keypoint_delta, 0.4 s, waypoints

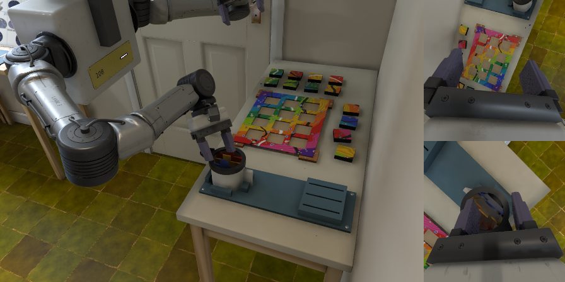R -26 568 670, 27 81 -52, -88 -1 -48, 53. L 62 332 989, 16 74 -66, -91 36 18, 94. Base. Camera 697, -5 62 78, 100 8 0

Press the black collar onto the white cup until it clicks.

R523501510524498511475500488 L500500500
